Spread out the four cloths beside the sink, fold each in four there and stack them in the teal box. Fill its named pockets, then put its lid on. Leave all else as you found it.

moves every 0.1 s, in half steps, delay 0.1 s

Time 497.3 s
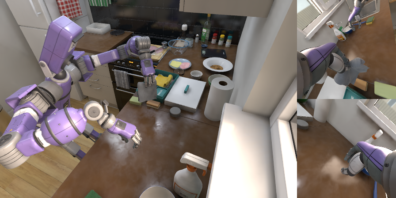C541 R476654359509600498598491480028t515525624i521569625m504569625r487569621e382619328 L494638440501600497474504597000t515463624i522450626m505452626r488453621e456626520

hold
hold
hold
L505500509500496500500
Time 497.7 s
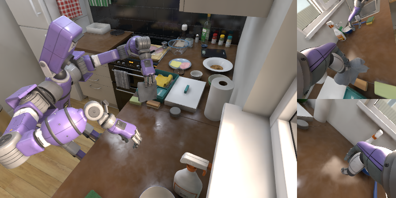C541 R476654359509600498598491480028t515525624i521569625m504569625r487569621e382619328 L494638440501600497474504597000t515463624i522450626m505452626r488453621e456626520

L511498519500492500500
L519496532500488500500
L526496543500482500500
L532496552500478500500
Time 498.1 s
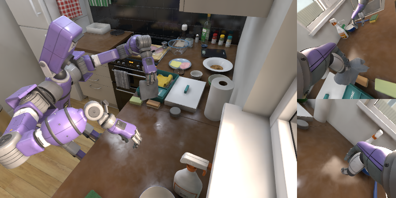C541 R476654359509600498598491480028t515525624i521569625m504569625r487569621e382619328 L497638445501600497468504595000t515463624i522450626m505452626r488453621e455627522

L535496558500476500500
L535496562500476500500
L535498560502476500500
L535498562502476500500e486496528
